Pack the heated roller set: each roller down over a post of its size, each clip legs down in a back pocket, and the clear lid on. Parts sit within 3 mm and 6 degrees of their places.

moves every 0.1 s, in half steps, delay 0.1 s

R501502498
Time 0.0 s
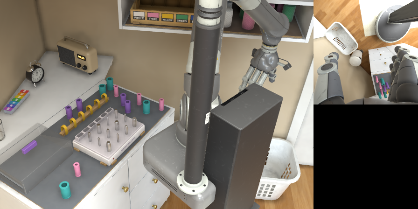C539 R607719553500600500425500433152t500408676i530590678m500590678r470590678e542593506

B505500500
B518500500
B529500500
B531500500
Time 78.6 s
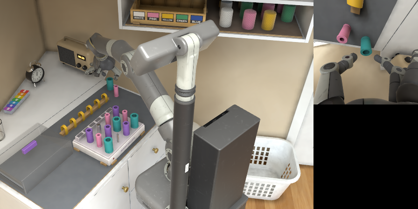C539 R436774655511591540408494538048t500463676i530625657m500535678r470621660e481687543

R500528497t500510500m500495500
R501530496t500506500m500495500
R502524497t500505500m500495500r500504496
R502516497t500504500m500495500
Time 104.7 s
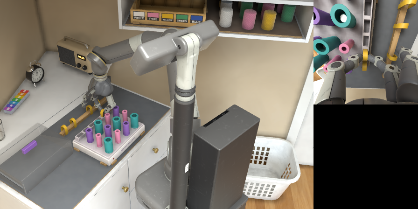C539 R436772580498600498416499555010t500480675i530594676m500514678r470594676e519661536

hold
R501498498i500502499m500502500r500502499
R502482497t500501500i500516492m500503500r500514493
R502466501500498500500t500501500i500520489r500517491
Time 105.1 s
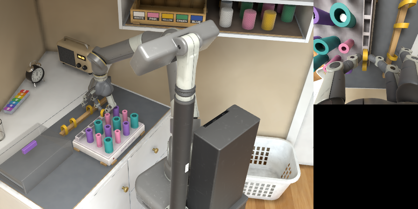C539 R436771580498600498416499555016t500478675i530595675m500517678r470595675e519661535

R495460516502484501500m500502500r500520488
R489468534503466500500t500497500i500516489m500504500r500517488
R488488543507448498500i500511492r500512491
R487506545508434499500i500508493r500508494
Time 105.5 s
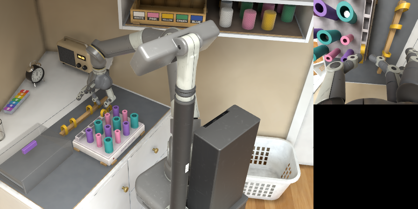C539 R434764586498600500408498538020t500477675i530619662m500521678r470619662e518662536

R487514545510428500500i500504497e484548545
R488518543510428503500
R488522543511428506500
R487522540511426506500
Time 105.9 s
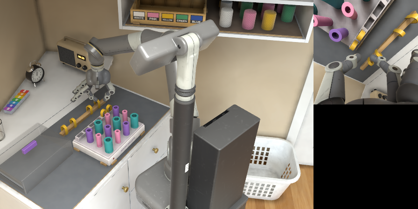C539 R431767596496600505401497484023t500475675i530625657m500522678r470625657e518669543

R489524542511428506500
R491524543508428509500e501560543
R490524540507434508500e499564544
R491526536505442506500
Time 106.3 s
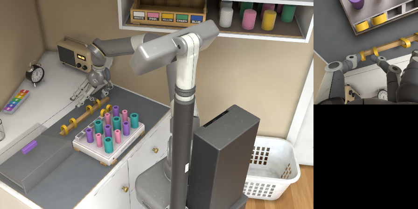C539 R428772606487599507425495434023t500475675i530625657m500523678r470624657e521678550

R492528531504460505500
R494528528502478504500
R496518515
R499506502
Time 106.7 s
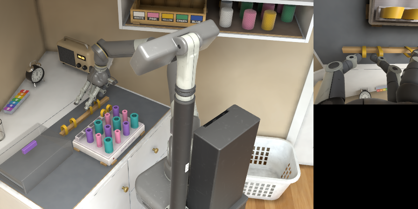C539 R426777613483598505445494417023t500475675i530625657m500523678r470624657e520685554

hold
hold
R501508498
R498514499
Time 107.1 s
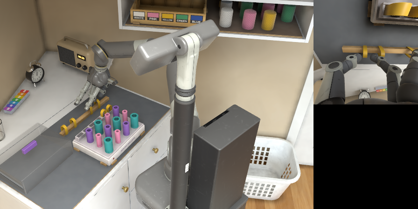C539 R425778613483598505445494416023t500475675i530625657m500523678r470624657e520685555

R498520499
R500524497t500503500m500496500
R502520497t500504500
R502512497m500496500
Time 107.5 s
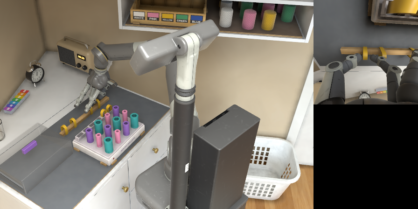C539 R425783613483598505445494417021t500477675i530625657m500521678r470624657e519687556

Rt500504500m500495500
Rt500504500
Rt500504500m500496500
Rt500501500m500499500
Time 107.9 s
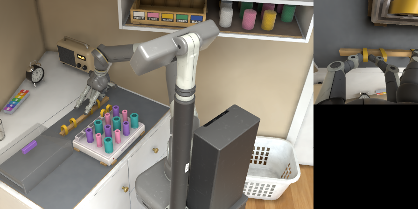C539 R425784613483598505445494417012t500481675i530625657m500516678r470624657e519688556

Rt500502499i500499501m500495498
R501498498t500505498i500494505m500490496r500496504
R501486498t500507497i500493506m500487494r500491507
R504468495502502501500i500492506m500488495r500490508
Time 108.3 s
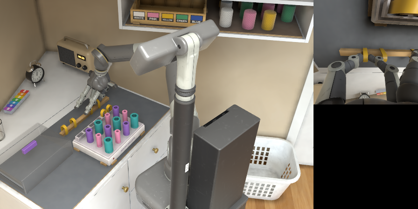C539 R425783613483598505445494417009t500482675i530621660m500515677r470622659e519687556

R504446481502512501500t500508497i500492506r500491507
R505432464499524502500i500492506r500496503e497468480
R504434448498544499500i500492505r500498501e496458472
R509446442498564499500i500492505
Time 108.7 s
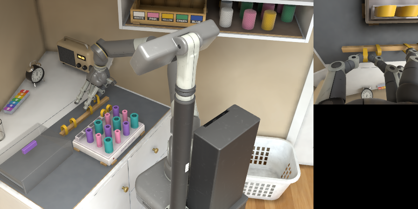C539 R425771608483598508434494425009t500482675i530612667m500514677r470610669e522676549

R506452435500572500500i500492505
R509456432500574500500i500492505r500496502
R508460426498576499500i500492504m500489496r500494503
R507466423497576500500e468464456
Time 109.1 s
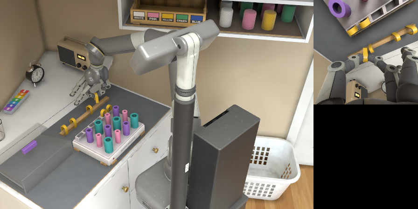C539 R427761594490598516404494471009t500482675i530602673m500514677r470606671e520661535

R507476420499578502500r500494503e468470459
R509488417498578499500i500496501r500494503e463476463
R509510424498572499500e460490480
R507536438498564499500i500498501r500495502
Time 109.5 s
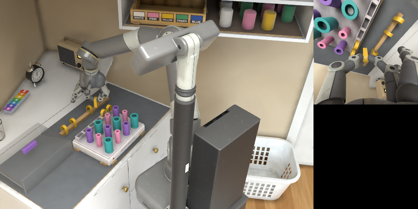C539 R428756579498598519403494523009t500482675i530597675m500514677r470600674e516653526

R505548459498542499500
R504546478500518500500
R503532490499506502500
hold
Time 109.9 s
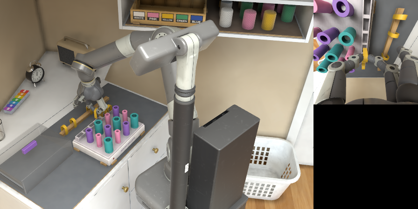C539 R429766569505598518416494554009t500482675i530595676m500514677r470595676e511653524

hold
hold
R503500500502498501500
R503502502
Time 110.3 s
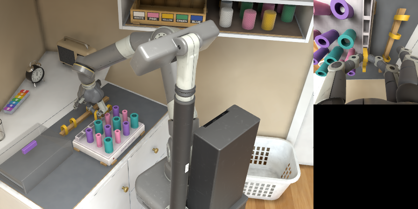C539 R429767569504598518416494554009t500482675i530595676m500514677r470595676e511653524

R503504500502500501500
R501508498
R501510498
R503512500
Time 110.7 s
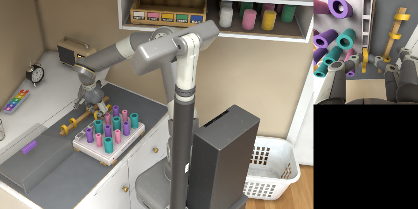C539 R429768569504598518416493554009t500482675i530595676m500514677r470595676e511653524

hold
R502502497
hold
hold
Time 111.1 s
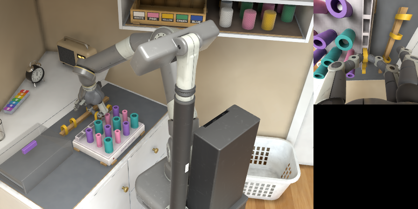C539 R429769569504598518416493554009t500482675i530595676m500514677r470595676e511654525

R501510498
R501518498t500506498m500491497
R501516498t500502499m500497499
R502508497t500499500m500501500
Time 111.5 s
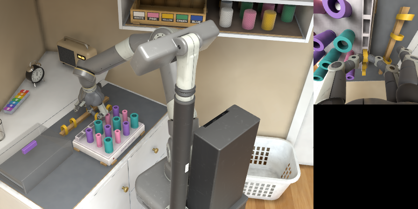C539 R429772570504598518416493554009t500482675i530595676m500515677r470595676e510654526

R502504497t500498500m500502500
Rt500497500m500502500
Rt500498500
R503498500
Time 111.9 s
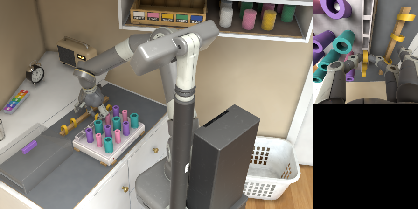C539 R429772569504598518416493554014t500480675i530595676m500517678r470595676e510655526

R503482500i500512494m500502500r500512494
R498468499499502502500i500517491r500519490
R482472501496518505500t500499500i500517490m500502500r500519488e483520522
R464486508492538507500i500516489r500515489
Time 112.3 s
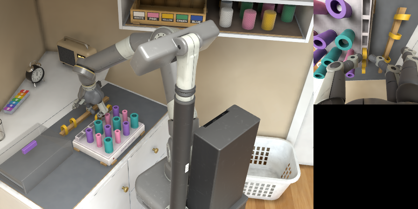C539 R427767570503598517420493559016t500479675i530610668m500519678r470612667e510654526

R459502512487554510500i500513490r500511491
R462508507486566515500t500496500i500510492m500504500r500509493
R468512506488570519500
R468514506492570521500e484532531
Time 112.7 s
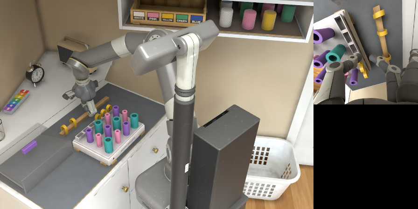C539 R418768572499600507457493590022t500476675i530623658m500522678r470624658e505659531

R467516508493570522500
R468514506495570524500i500501499
R468516503500570523500
R469518502503570522500
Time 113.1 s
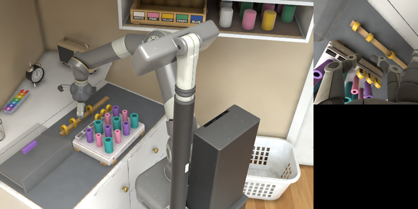C539 R410772574486599507511494599025t500475675i530624657m500523678r470624657e504660531

R470518503506564522500
R473516502508556519500e466504492
R474520501508542513500e460514500
R474522501504526508500e458520506
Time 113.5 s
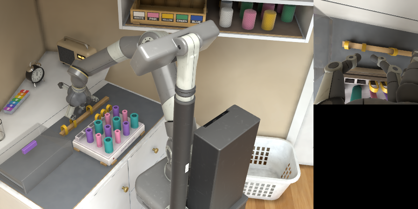C539 R403776575479596519552495585025t500474675i530624657m500523678r470624657e499659527

R484514501
R498504499502502501500
hold
hold
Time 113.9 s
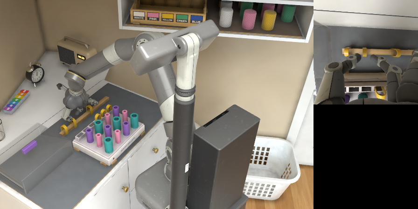C539 R401778575479596521557495582025t500474675i530624657m500523678r470624657e496659527

R502510497
R502518497
R501524496
R502528497t500503500m500496500
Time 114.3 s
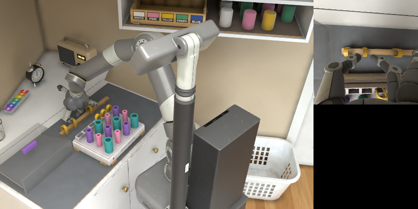C539 R401781575479596521557495582025t500474675i530624657m500523678r470624657e495660527

R502522497t500507500m500494500
R501514498t500502500i500499501m500496499r500499501
Rt500502500i500501500m500498500r500501500
Rt500504500m500496500
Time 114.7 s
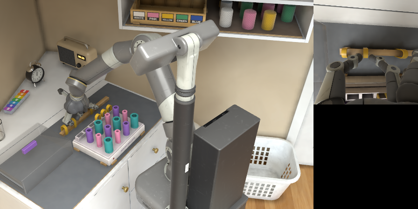C539 R401785575479596521557495582016t500478675i530624657m500518677r470624658e494661528

hold
Rm500496500
Rt500499500m500499500
Rt500502499i500499501m500494498r500499500
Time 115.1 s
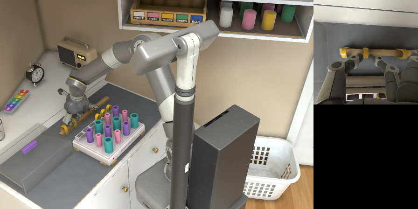C539 R401784575479596521557495582011t500481676i530624658m500516678r470624658e494661528

R501486498t500506498i500495504m500490496r500496504
R504470498502498501500t500508497i500491507m500488495r500492506
R511456496502484501500i500492507r500492506
R519452492500468500500t500508497i500492506m500489496r500492506
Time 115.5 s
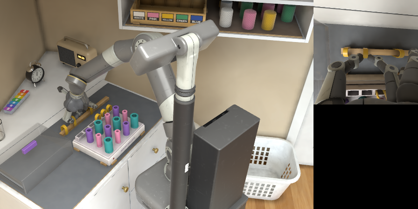C539 R402779575477595520552494585009t500482675i530616664m500514677r470615665e497659527

R527460490498448499500i500492506r500492505e553512537
R533470490498432499500i500492505r500492505e563524552
R536478492499428502500i500492505r500493505e564532555
R537480487499426502500i500494504r500492505e558538556
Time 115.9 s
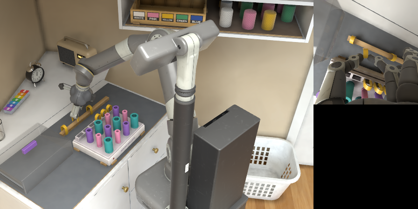C539 R408771573471595509508493599009t500482675i530607671m500514677r470606671e512659532

R539484484497424500500i500494503r500495503
R540486487498424499500r500501499
R540490487498424499500r500501499
R539490484497426500500i500496502r500499500
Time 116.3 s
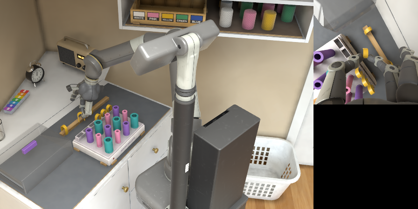C539 R416768569472596492452493588009t500482675i530601674m500514677r470603673e524664539

R536494485497434500500i500495502r500497501e512548544
R535498486498444499500r500496502e502544537
R532504487498460499500i500497501r500496502
R531506486498476499500
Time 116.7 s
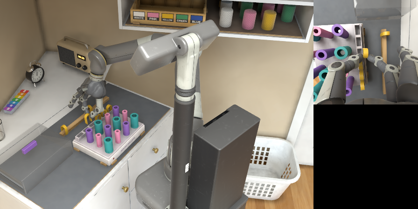C539 R424767566477595480420494560009t500482675i530595676m500514677r470599675e530670544

R520504490
R508502496r500498501
hold
hold
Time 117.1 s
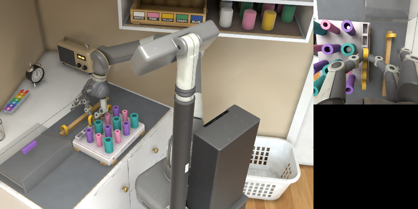C539 R426767565479595479418494557009t500482675i530595676m500514677r470596676e531670544

R501502498500498503500
R501504498499496504500
R503506500
R503508500499500502500
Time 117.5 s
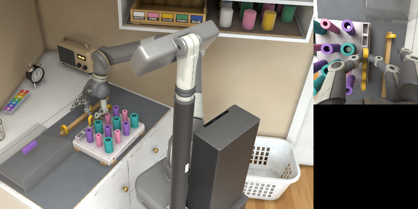C539 R426768566478595478417493556009t500482675i530595676m500514677r470596676e532671545

R502510497
R502512497
hold
hold
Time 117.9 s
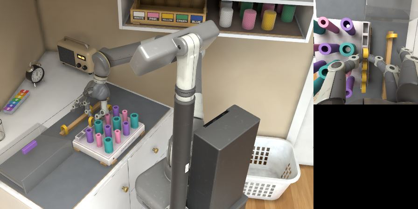C539 R426770565477595478417493556009t500482675i530595676m500514677r470596676e532672545

hold
R501510498
R501518498t500506498m500491497
R501516498t500502499m500497499
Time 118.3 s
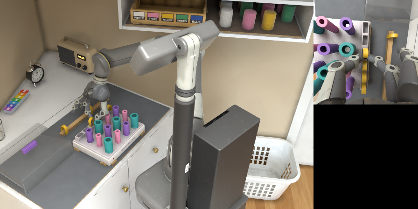C539 R426772565477595478417493556009t500482675i530595676m500514678r470596676e532672546

R502508497t500499500m500501500
R502504497t500498500m500502500
Rt500497500m500502500
hold
